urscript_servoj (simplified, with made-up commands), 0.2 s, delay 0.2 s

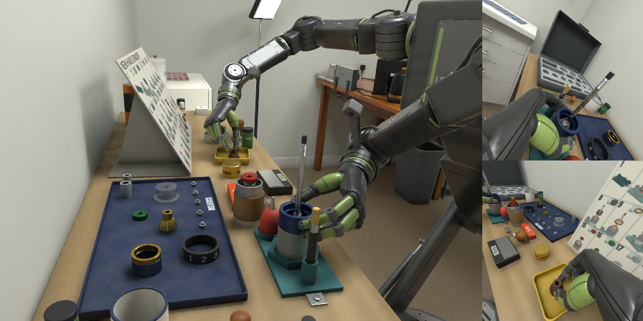R joints 75 92 -100 96 137 -40 -30, 390 -411 35, -12 48 -87, 97 22 -1, 4, tips 15 32 123, 16 57 124, 6 45 63, -11 43 56, -22 42 51. L joints 89 0 -127 102 31 -109 -143, 519 25 75, 90 -23 -37, -24 -97 1, 47, tips 15 -16 124, 24 -78 125, 7 -79 125, -10 -43 56, -22 -42 50. Torso joints 369. Base. Camera 859 405 350, -49 -80 -35, -86 51 3
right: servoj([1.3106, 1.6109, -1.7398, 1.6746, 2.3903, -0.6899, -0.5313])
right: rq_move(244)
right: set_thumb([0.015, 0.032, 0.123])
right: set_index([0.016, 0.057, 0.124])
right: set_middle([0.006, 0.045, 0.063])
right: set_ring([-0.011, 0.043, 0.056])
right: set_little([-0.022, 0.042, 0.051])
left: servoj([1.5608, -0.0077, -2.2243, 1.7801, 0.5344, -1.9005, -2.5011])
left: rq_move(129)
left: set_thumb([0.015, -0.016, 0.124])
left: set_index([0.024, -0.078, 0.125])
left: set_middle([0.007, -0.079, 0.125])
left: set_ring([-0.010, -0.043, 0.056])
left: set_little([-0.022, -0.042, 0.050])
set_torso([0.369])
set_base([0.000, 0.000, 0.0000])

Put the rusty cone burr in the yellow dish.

right: servoj([1.3083, 1.6071, -1.7417, 1.6730, 2.3934, -0.6848, -0.5347])
right: rq_move(255)
right: set_thumb([0.016, 0.038, 0.122])
right: set_index([0.017, 0.051, 0.123])
right: set_ring([-0.011, 0.043, 0.055])
left: servoj([1.5602, -0.0081, -2.2254, 1.7803, 0.5332, -1.9006, -2.4996])
left: rq_move(168)
left: set_thumb([0.017, -0.047, 0.116])
left: set_index([0.023, -0.062, 0.122])
left: set_middle([0.006, -0.063, 0.122])
left: set_ring([-0.010, -0.043, 0.055])
left: set_little([-0.022, -0.042, 0.051])
